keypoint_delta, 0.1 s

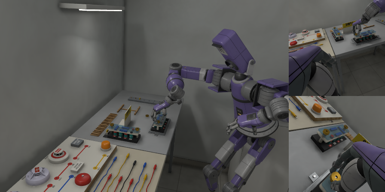R 125 676 1384, -2 100 -1, -99 -3 -11, 15, tips 12 31 124, 26 59 125, 6 63 126, -10 43 56. L 486 520 999, 10 91 41, 97 0 -25, 96, tips 15 12 123, 21 -106 124, 4 -106 125, -13 -107 122. Base. Camera 1582, 2 35 94, 100 -5 0

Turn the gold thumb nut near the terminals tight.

R500500500504500501496500500t500499500i500501500m501500500r500500500 L500500500 B500500500
